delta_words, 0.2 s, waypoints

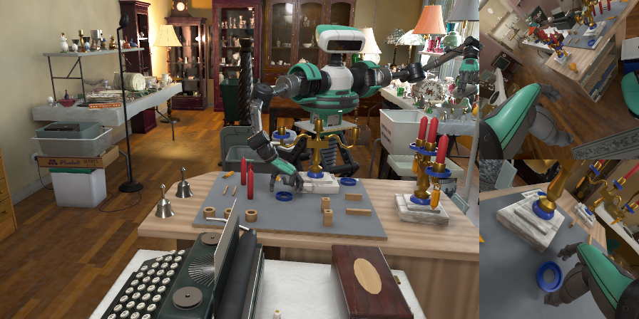R 173 556 1300, -1 100 1, 100 1 -5, 83, tips 15 -2 125, 23 96 126, 6 96 125, -10 40 66, -21 39 60. L 1041 237 1759, 2 100 3, 49 -4 87, 76, tips 15 -1 124, 24 -92 125, 6 -93 125, -10 -40 66, -21 -39 59. Base. Camera 609, 0 32 95, 100 0 0

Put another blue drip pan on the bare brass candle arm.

R left 1 down 9 away 2 tipaway 0t500500500i500500500m500500500r500500500l500500500 L right 0 tipaway 0 close 1t500500500i500500500m500499500r500500499l500500500 B500500500
